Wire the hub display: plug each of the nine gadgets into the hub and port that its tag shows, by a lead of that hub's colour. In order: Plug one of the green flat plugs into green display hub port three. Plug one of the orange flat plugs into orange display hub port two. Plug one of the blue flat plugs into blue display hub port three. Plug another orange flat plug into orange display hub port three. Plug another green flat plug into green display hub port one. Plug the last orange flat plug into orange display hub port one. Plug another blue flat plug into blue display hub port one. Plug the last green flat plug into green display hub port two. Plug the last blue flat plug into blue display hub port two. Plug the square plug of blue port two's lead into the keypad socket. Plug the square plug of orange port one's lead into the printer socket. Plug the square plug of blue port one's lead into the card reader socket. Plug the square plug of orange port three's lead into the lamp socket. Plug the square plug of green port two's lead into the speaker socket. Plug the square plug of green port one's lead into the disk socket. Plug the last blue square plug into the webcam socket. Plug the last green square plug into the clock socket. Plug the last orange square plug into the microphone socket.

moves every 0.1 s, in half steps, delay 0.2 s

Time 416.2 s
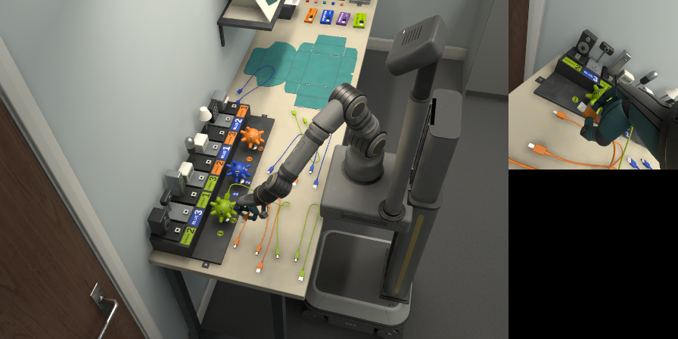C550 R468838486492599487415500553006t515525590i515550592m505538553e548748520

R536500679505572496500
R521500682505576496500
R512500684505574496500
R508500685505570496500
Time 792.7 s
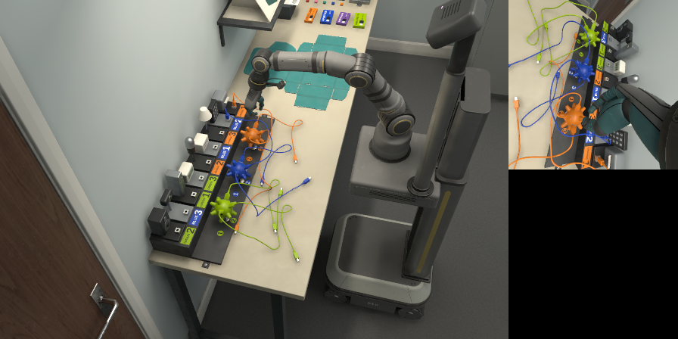C550 R482809575523591533431540439003t513530602i514552603m505537561e563753557

R604516370467408455500
R601534374467408455500
R589572388465410456500
R575612406467414457500
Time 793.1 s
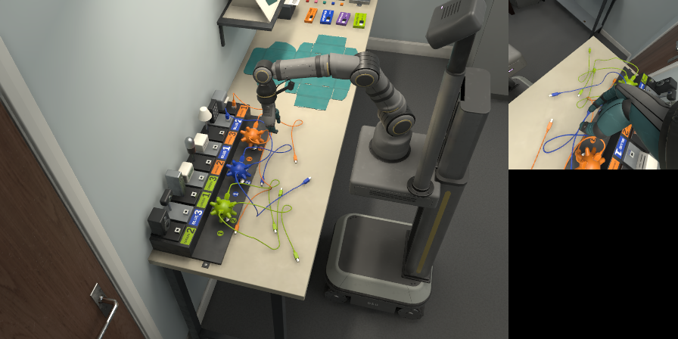C550 R498810555528590532479539410014t513521604i513557605m505536562e565752556

R559646428466420460500e431556466
R547662446469428464500e423572465
R538660460472438471500
R530646473476450478500
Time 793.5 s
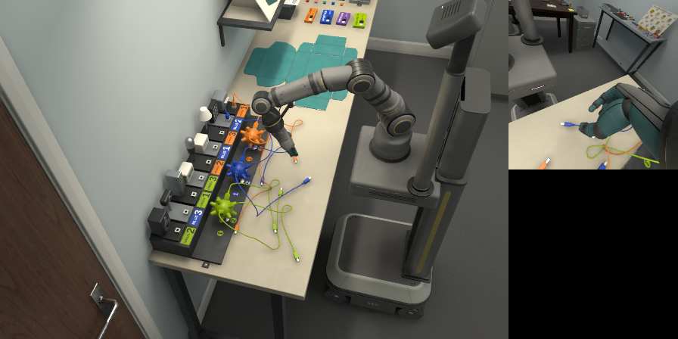C550 R510824539533589532531521407014t513520604i513557605m505536562e559756552

R522618489484466485500
R516590501
R509560509495492496500
R507536510
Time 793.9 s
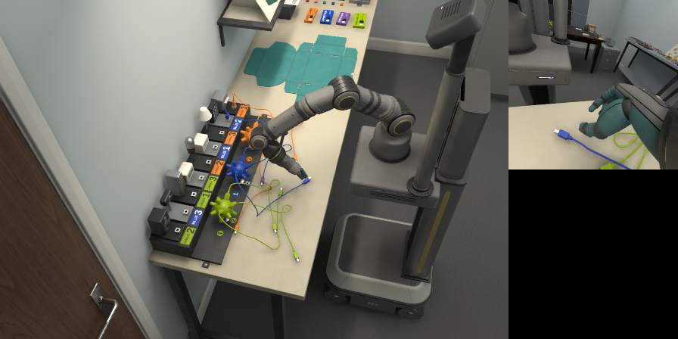C550 R516848533537588530559503419014t513520604i513557605m505536562e548768548

R503518508
hold
hold
hold
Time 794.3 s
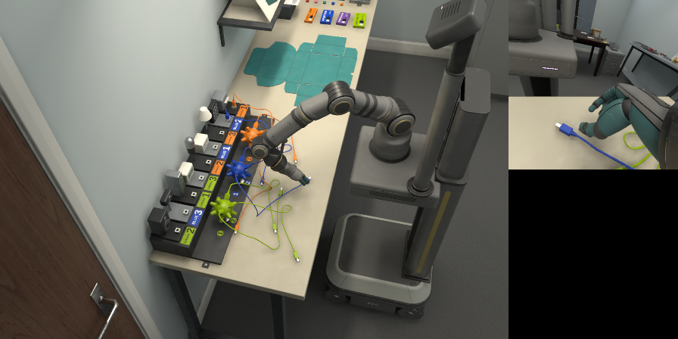C550 R517856534538588530562500421014t513520604i513557605m505536562e545772548

hold
R493508517502500499500
R486518532
R491532536
R502542530
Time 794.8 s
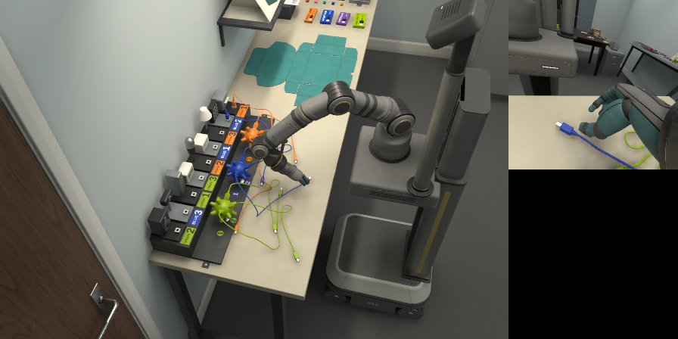C550 R517856534537588530562500421014t513520604i513557605m505536562e545772548

R512546523
R517546517
R515536514
R510526510
